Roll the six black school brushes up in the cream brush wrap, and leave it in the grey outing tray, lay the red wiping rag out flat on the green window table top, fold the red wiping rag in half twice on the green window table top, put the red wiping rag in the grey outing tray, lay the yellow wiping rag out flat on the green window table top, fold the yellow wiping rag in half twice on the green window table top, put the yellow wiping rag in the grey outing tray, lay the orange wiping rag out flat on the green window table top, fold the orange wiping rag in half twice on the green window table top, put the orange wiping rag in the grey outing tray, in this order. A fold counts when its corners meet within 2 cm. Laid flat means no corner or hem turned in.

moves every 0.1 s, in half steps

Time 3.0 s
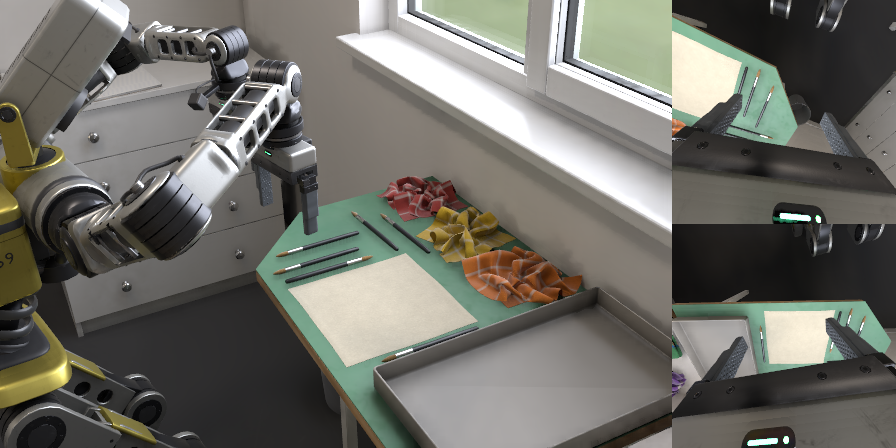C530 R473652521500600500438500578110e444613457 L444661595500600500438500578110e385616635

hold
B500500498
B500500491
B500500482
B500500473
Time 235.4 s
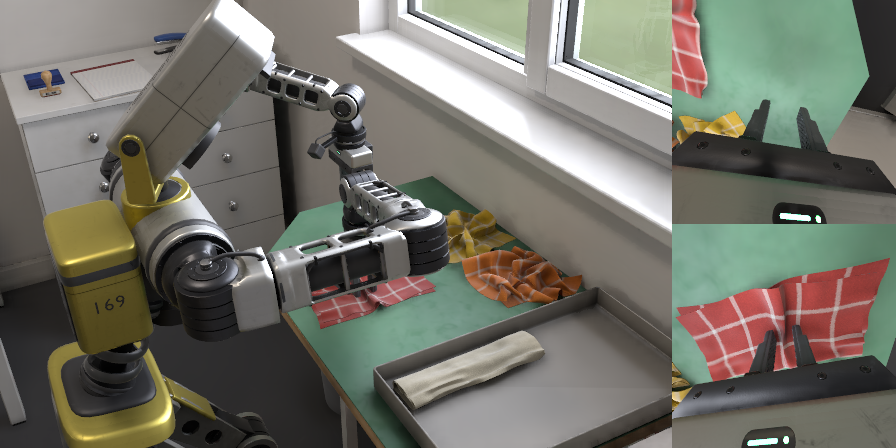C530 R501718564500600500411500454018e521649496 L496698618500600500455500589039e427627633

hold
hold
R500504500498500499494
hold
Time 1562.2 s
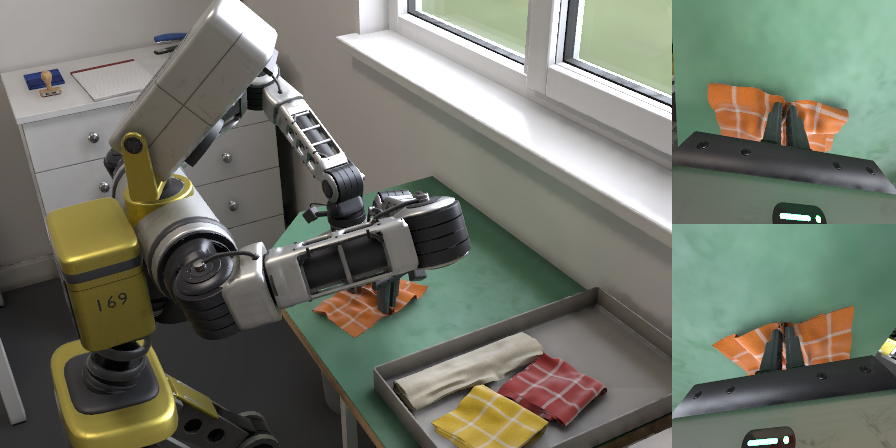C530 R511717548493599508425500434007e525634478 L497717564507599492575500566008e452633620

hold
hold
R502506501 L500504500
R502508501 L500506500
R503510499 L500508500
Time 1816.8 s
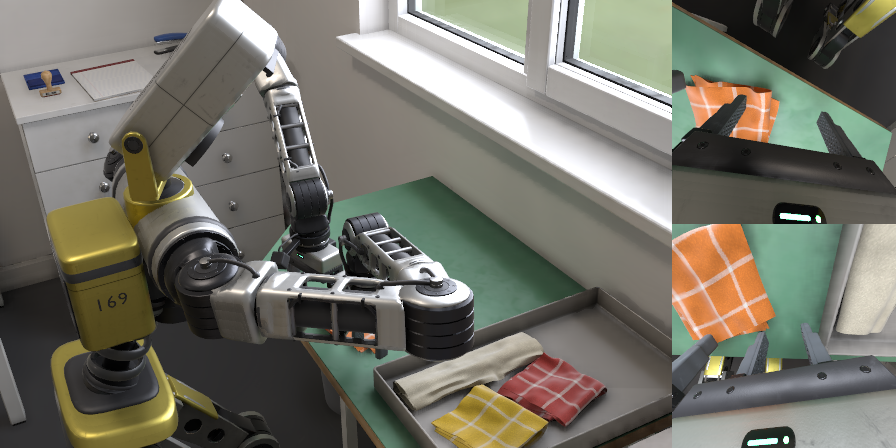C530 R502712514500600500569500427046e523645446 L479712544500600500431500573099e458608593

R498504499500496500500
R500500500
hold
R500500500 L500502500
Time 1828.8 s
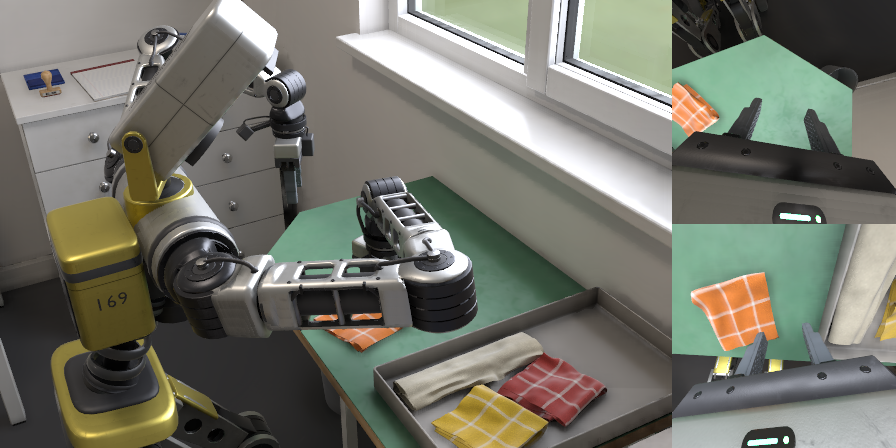C530 R510701523500600500569500428049e524639453 L468684601500600500506500600060e405620636

R478516533
R478518533500502500500
R478518533
R480518533
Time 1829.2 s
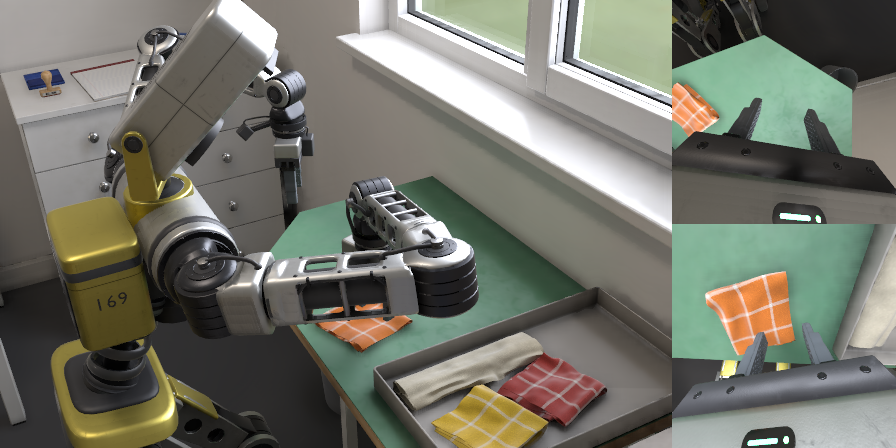C530 R505704530500600500569500427049e526641462 L468684601500600500506500600060e405620636

R481520531
R482522528500502500500
R483522526e501504534
R486522523
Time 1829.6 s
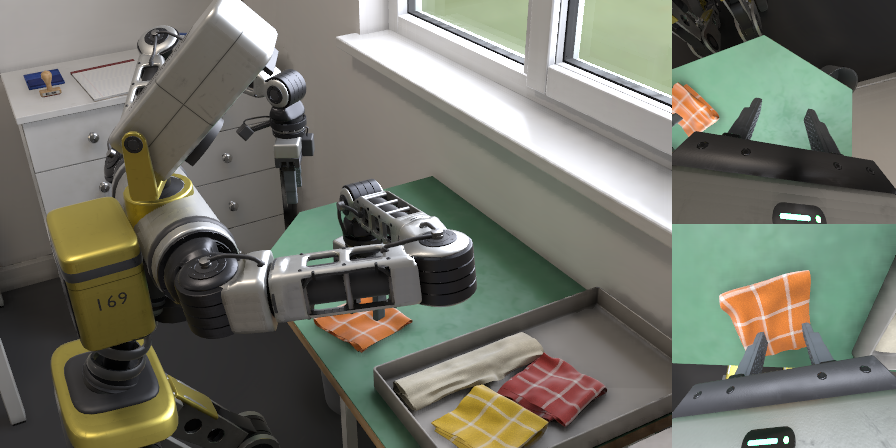C530 R501709536500600500568500427049e526642470 L468684601500600500506500600060e405620636

R490522518
R492522510
R496520505
R499520504
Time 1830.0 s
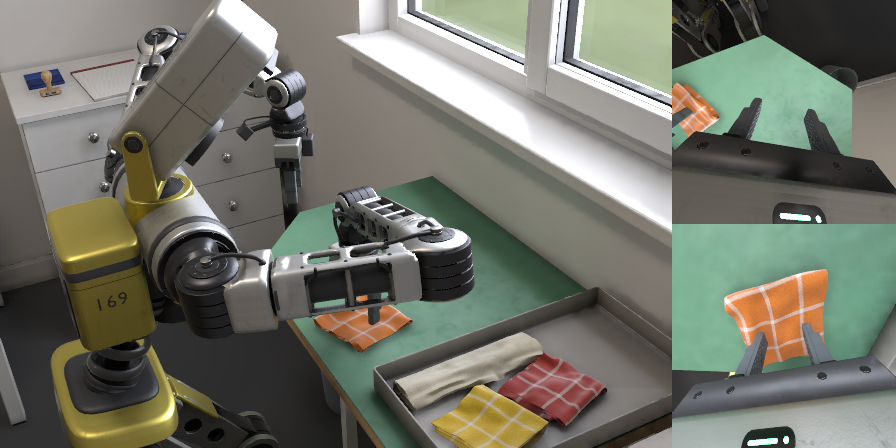C530 R500713539500600500568500427049e527644474 L468684601500600500506500600060e405620636

R500522500500502500500
R500520500
R500518500
hold
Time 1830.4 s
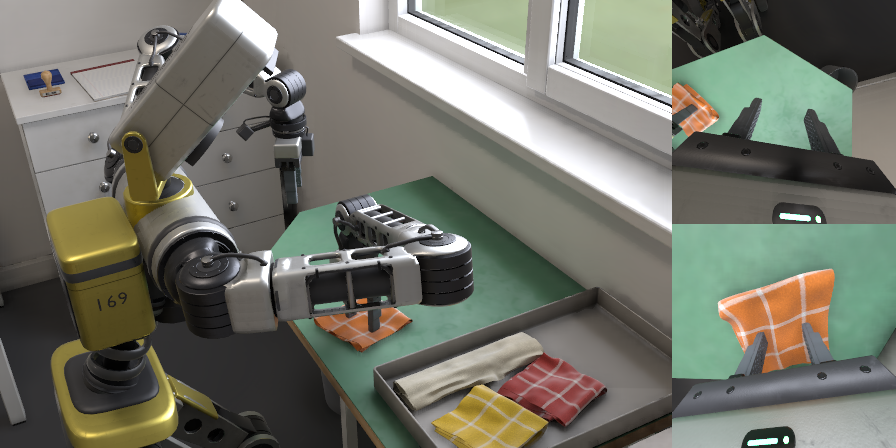C530 R499717539500600500568500426050e527647475 L468684601500600500506500600060e405620636

R500504500
hold
R498504499
R496504499502504501500
R494504498502506501500
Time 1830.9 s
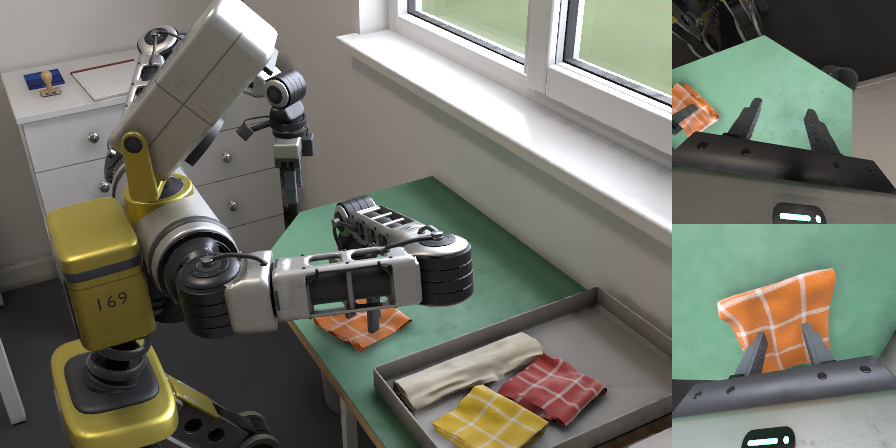C530 R499717539501600500566500425049e527647474 L468684601500600500506500600060e405620636

R492504497500506500500
R491506497499506502500
R489504496499508502500
R487504495499510502500
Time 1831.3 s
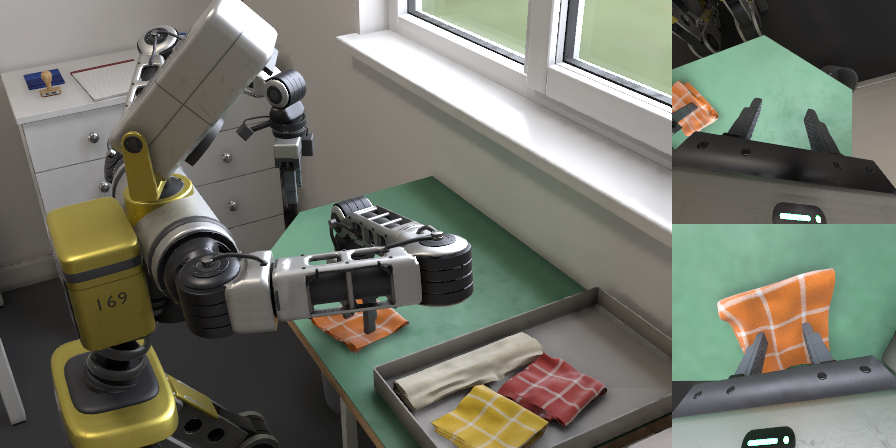C530 R498717539501600500562499422049e527647475 L468684601500600500506500600060e405620636

R486504497500510500500
R484504497500512500500
R485504495501512503500
R485504495501512503500
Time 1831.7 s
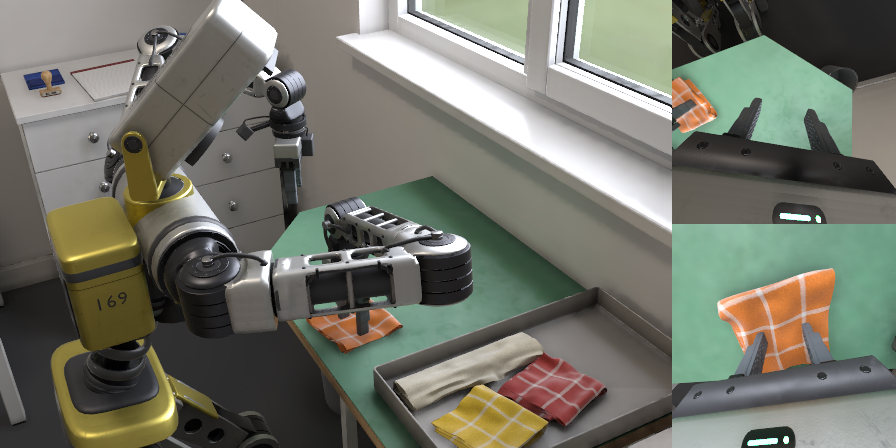C530 R495717538501600500555500417049e527647475 L468684601500600500506500600060e405620636

R483504494499512502500
R482506496499512502500
R482506496499512502500
R480504495500510500500
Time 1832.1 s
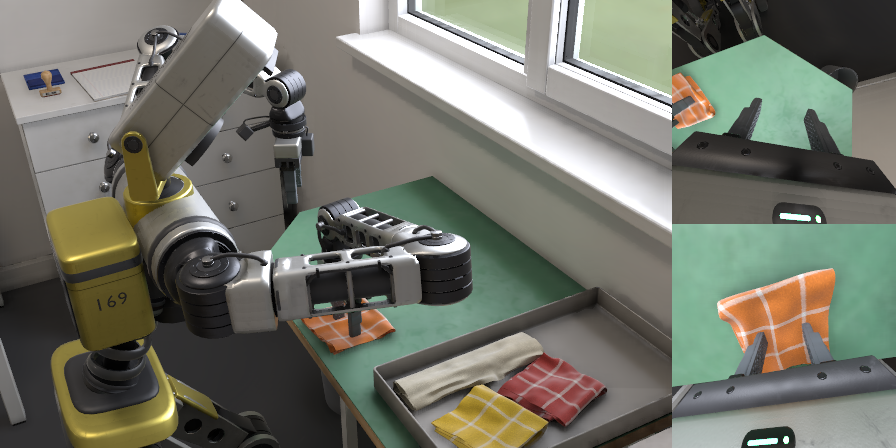C530 R492717537501600500548500412049e527647476 L468684601500600500506500600060e405620636

R481504494500510500500
R483504494501510503500
R483506494501510503500
R483506494500508500500
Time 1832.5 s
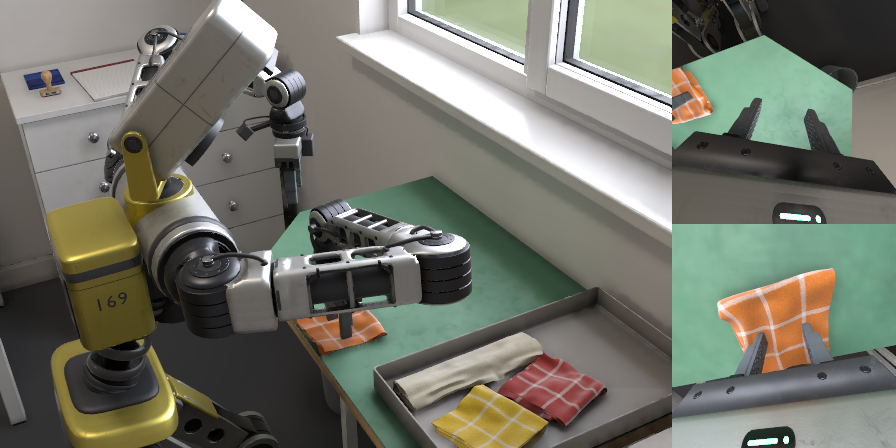C530 R489717536501600500542500409049e526648477 L468684601500600500506500600060e405620636

R483504494500506500500
R485504495499506502500
R484506497
R484506497
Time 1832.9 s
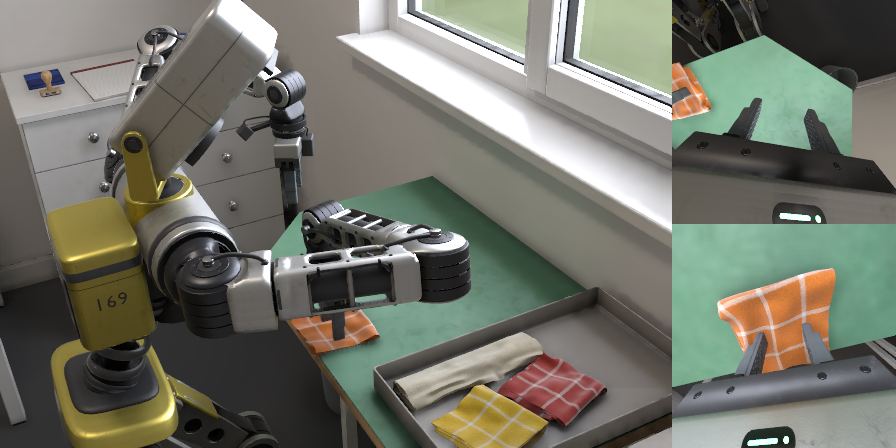C530 R486718536501600500539500408050e526648478 L468684601500600500506500600060e405620636

R485504495e497498508
R487504495e499496504 Le501496498
R489504496
R489506496
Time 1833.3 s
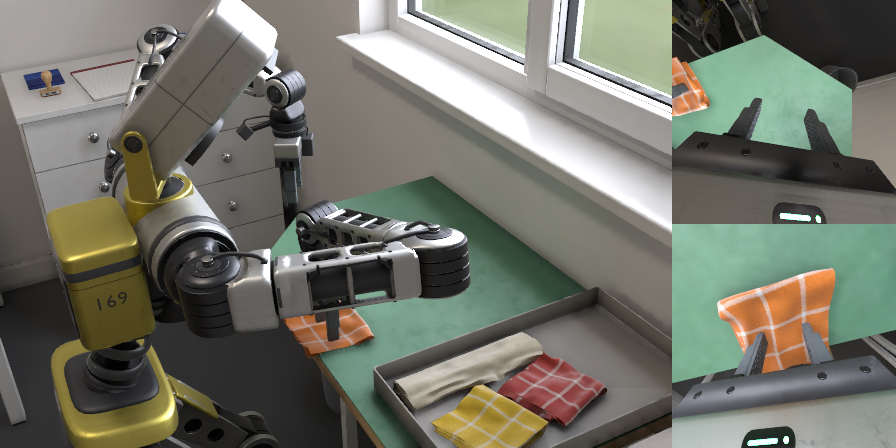C530 R484717535501600500539500408049e526647479 L468684601500600500506500600060e405620636

R491506497
R492504497
R494504498
R494504498
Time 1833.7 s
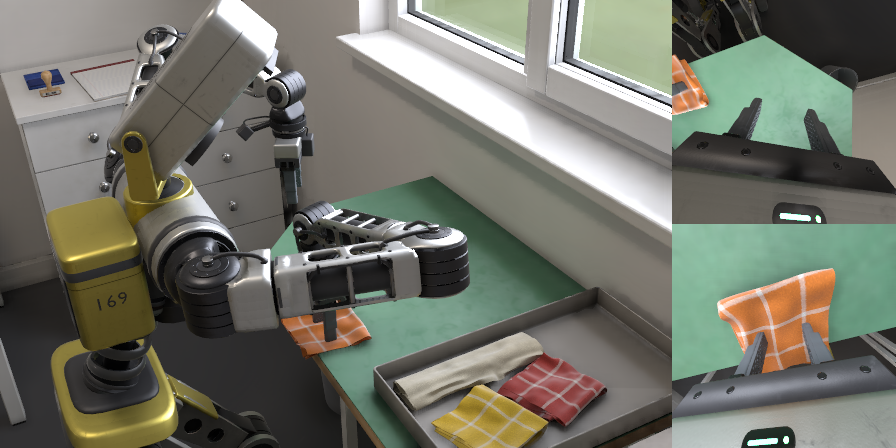C530 R483717535501600500539500408049e526647480 L468684601500600500506500600060e405620636

R496500499
R498492499
R499480497
R500470500
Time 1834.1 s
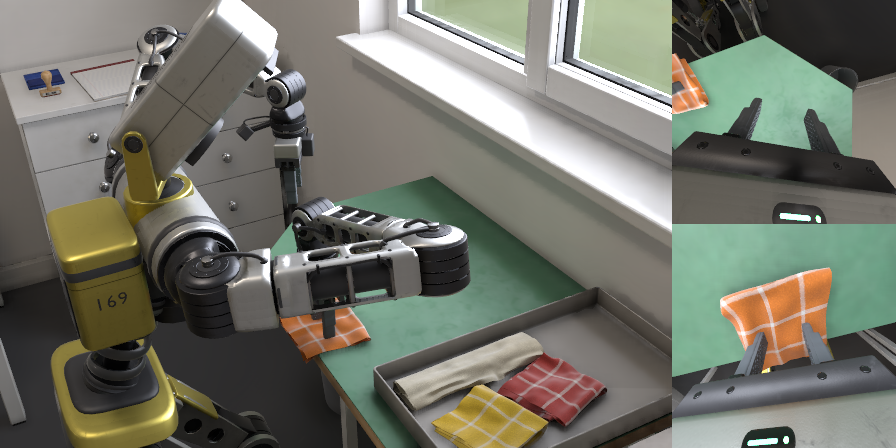C530 R482715535500600500539500408049e526646479 L468684601500600500506500600060e405620636

R500458500
R500450500
R499466497
R500488500
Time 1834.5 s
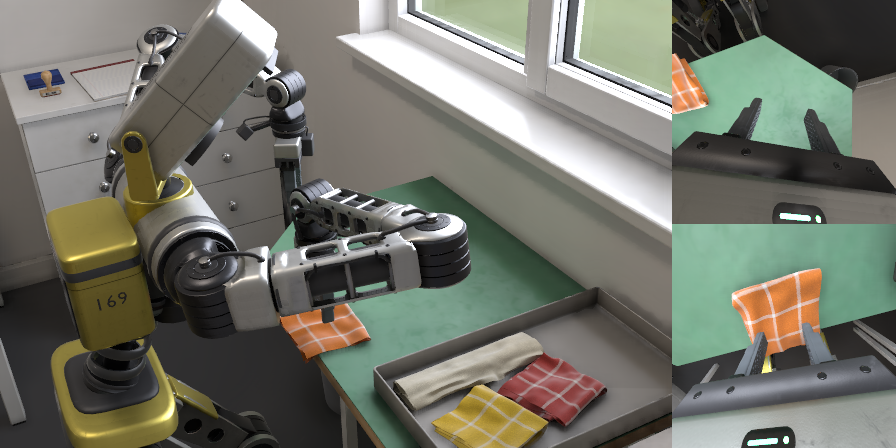C530 R482707534500600500539500408049e526641478 L468684601500600500506500600060e405620636

hold
hold
B499500500
B491500500
B478500500
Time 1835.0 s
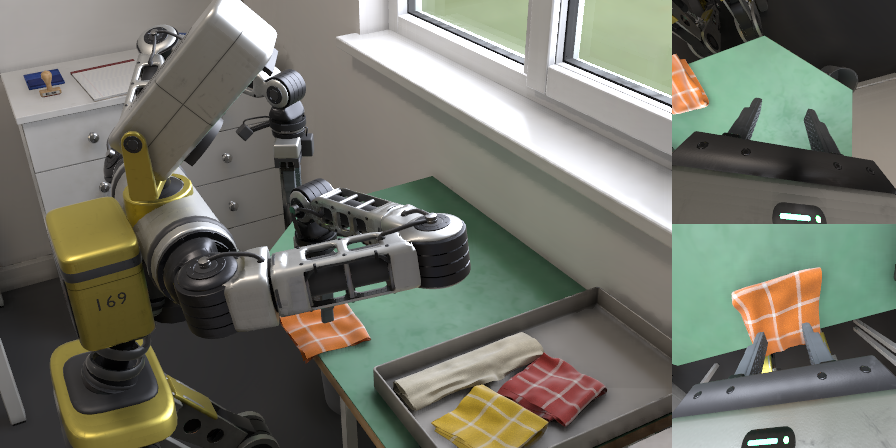C530 R481707534500600500539500408049e525641478 L467684601500600500506500600060e404620636

B463500500
B451500500
B444500500
B441500500
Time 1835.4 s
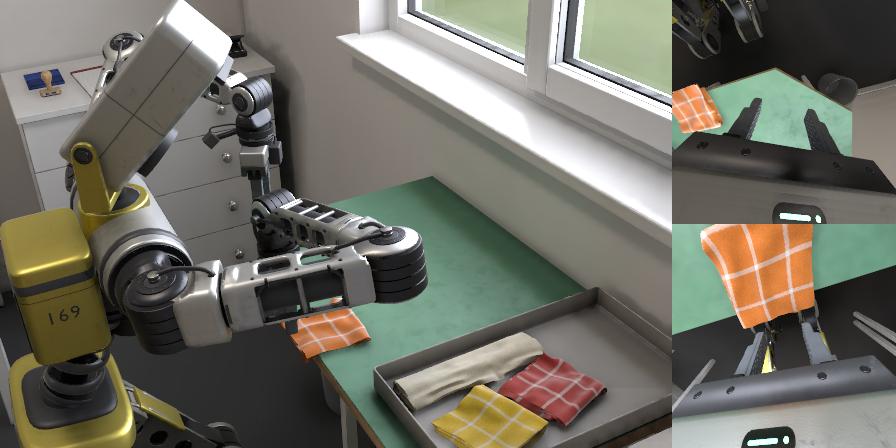C530 R464707526500600500539500408049e508642469 L450684592500600500506500600060e387620627

B444500500
B451500500
B463500500
L502502501 B477500500
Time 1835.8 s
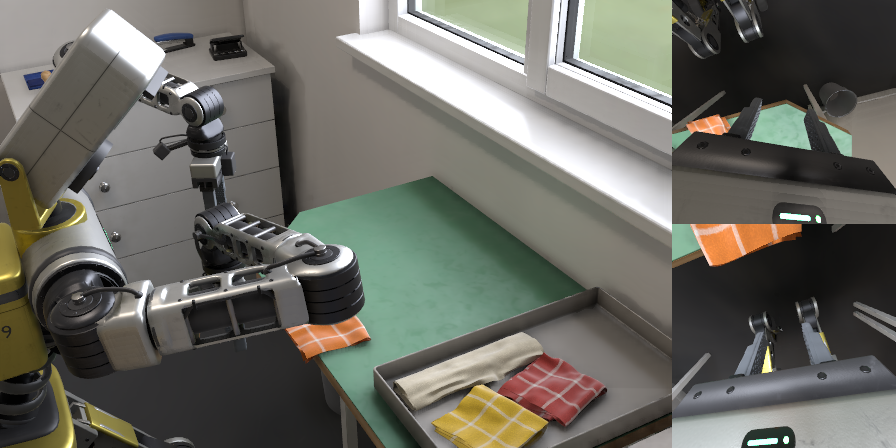C530 R445707516500600500539500408049e489642460 L430684583500600500506500600060e368620618

hold
hold
hold
hold
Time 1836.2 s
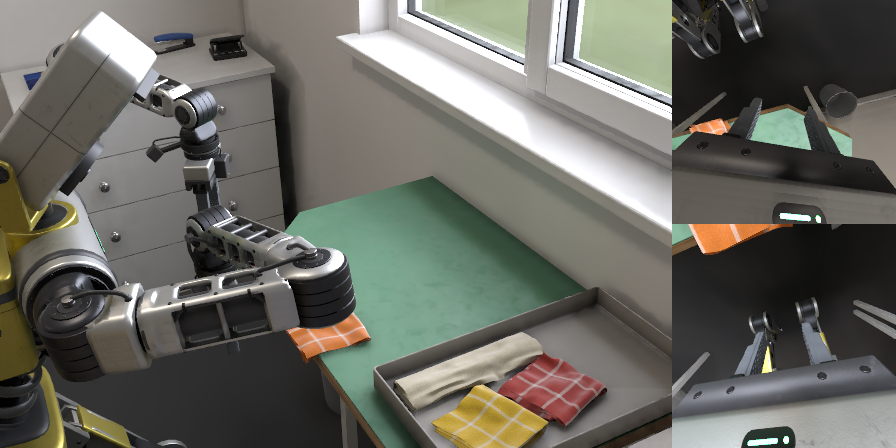C530 R444707515500600500539500408049e487641459 L429684582500600500506500600060e366620617

hold
hold
R504502499508504501500
R507504498516506501500
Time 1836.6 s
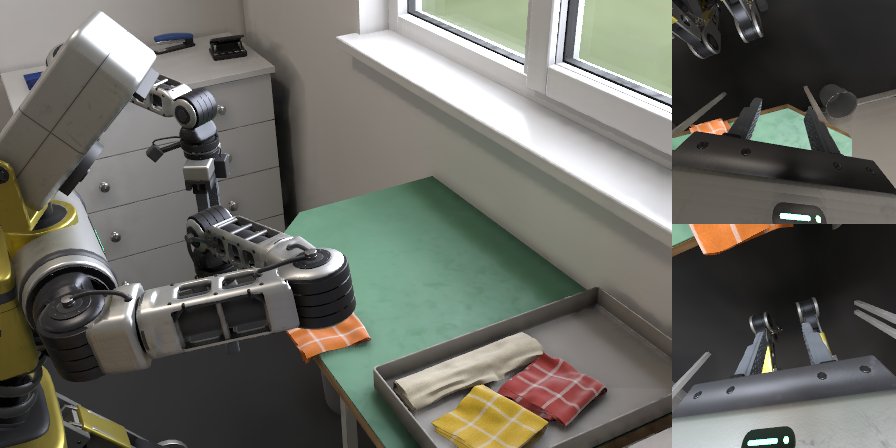C530 R444707515500600502538502407049e487642458 L429684582500600500506500600060e366620617

R510506497520508503500
R511508498520508503500
R514508496520508503500
R514508496520508503500
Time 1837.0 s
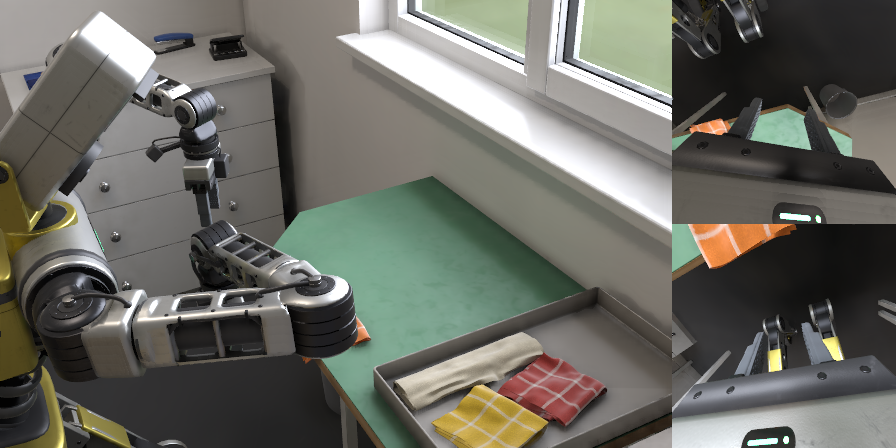C530 R446709515499599517532516407049e488645447 L429684582500600500506500600060e366620617

R516510497520508503500
R516510497520508503500
R516510495520508503500
R518512496520508503500
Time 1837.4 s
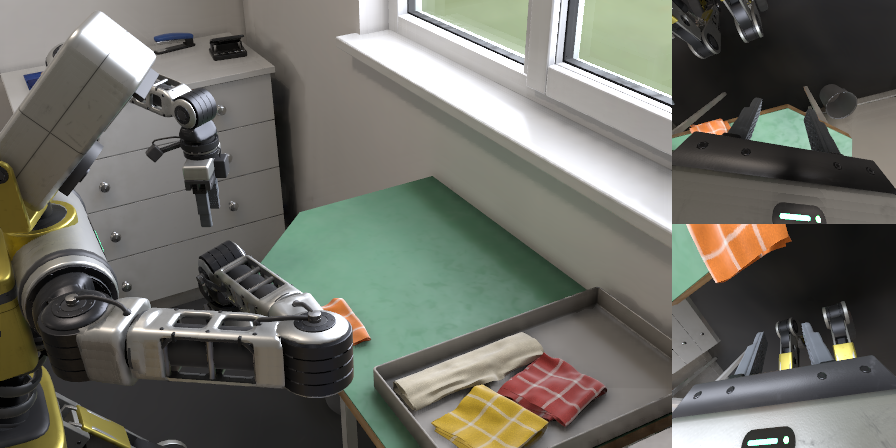C530 R449711514498595532526531409049e487650435 L429684582500600500506500600060e366620617

R520512496520508503500
R520512496518508502500
R520512496519508500500
R522514499521508501500
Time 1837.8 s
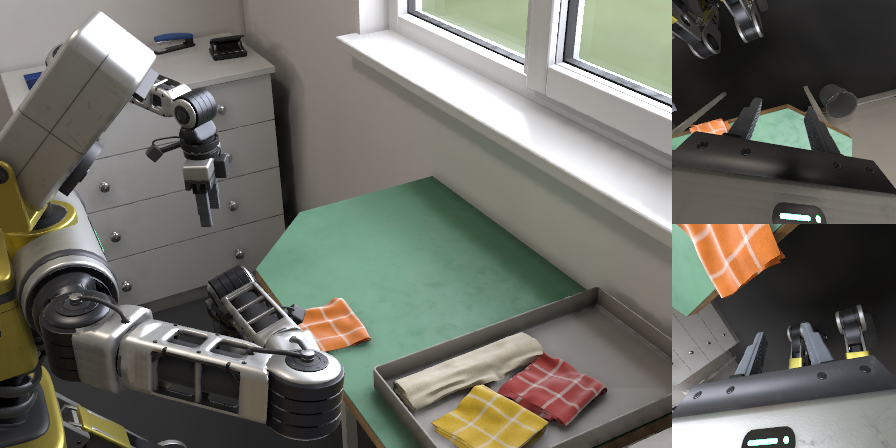C530 R454713513499589545520544413049e483654423 L429684582500600500506500600060e366620617

R522514497520508503500
R522514497520508503500
R522512497520508503500
R522512497520508503500
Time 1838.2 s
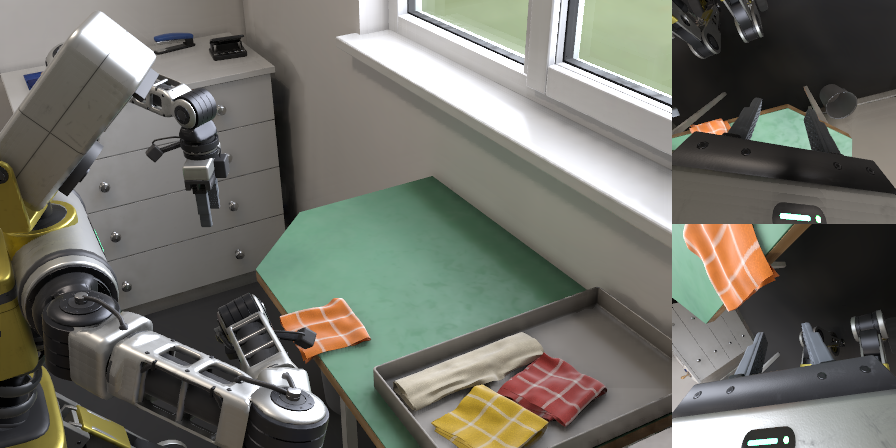C530 R458716513500582558514557419049e478659413 L429684582500600500506500600060e366620617

R522514499520508503500
R522514499520508503500
R523512500520508503500
R522512499520508503500
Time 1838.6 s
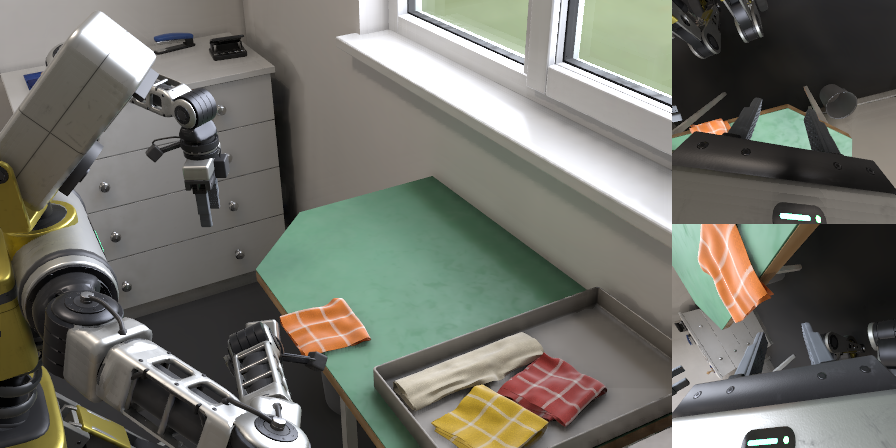C530 R463719513502572569508569428049e473661405 L429684582500600500506500600060e366620617

R521512501521510501500
R519512500521510501500
R517510499520508503500
R517510499520508503500
